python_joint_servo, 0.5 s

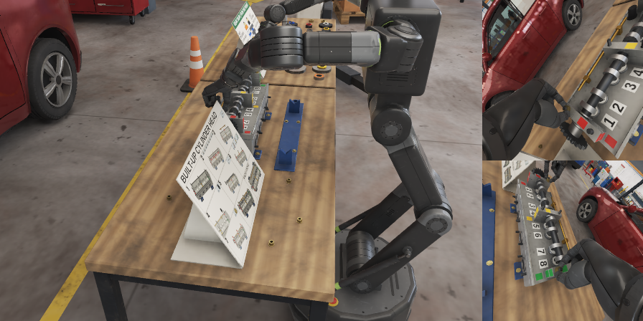R joints 91 70 -107 102 103 -40 -27, 451 -296 186, 0 1 -100, 64 76 0, 1, tips 14 35 124, 17 57 125, 6 45 63, -10 42 56, -22 42 51. L joints 101 33 -121 101 59 -39 61, 515 94 186, 0 1 -100, -90 44 0, 1, tips 15 -36 124, 16 -59 125, 7 -45 63, -10 -42 56, -22 -42 51. Torso joints 387. Base. Camera 200 1379 860, 16 -82 -55, -98 -18 -1
right.servo_j([1.582, 1.230, -1.859, 1.789, 1.804, -0.693, -0.470])
right.gripper.move(0.001)
right.move_thumb(0.014, 0.035, 0.124)
right.move_index(0.017, 0.057, 0.125)
right.move_middle(0.006, 0.045, 0.063)
right.move_ring(-0.010, 0.042, 0.056)
right.move_little(-0.022, 0.042, 0.051)
left.servo_j([1.768, 0.581, -2.115, 1.766, 1.031, -0.687, 1.068])
left.gripper.move(0.001)
left.move_thumb(0.015, -0.036, 0.124)
left.move_index(0.016, -0.059, 0.125)
left.move_middle(0.007, -0.045, 0.063)
left.move_ring(-0.010, -0.042, 0.056)
left.move_little(-0.022, -0.042, 0.051)
torso.move(0.387)
base.move(0.000, 0.000, 0.000)

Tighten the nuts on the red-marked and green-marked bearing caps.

right.servo_j([1.628, 1.260, -1.915, 1.941, 1.302, -0.660, 0.294])
right.gripper.move(0.000)
right.move_thumb(0.018, 0.052, 0.118)
right.move_index(0.019, 0.043, 0.119)
right.move_ring(-0.011, 0.042, 0.057)
right.move_little(-0.022, 0.042, 0.050)
left.servo_j([1.695, 0.628, -2.022, 1.600, 1.733, -0.547, -0.106])
left.gripper.move(0.000)
left.move_thumb(0.017, -0.052, 0.118)
left.move_index(0.018, -0.045, 0.120)
torso.move(0.386)
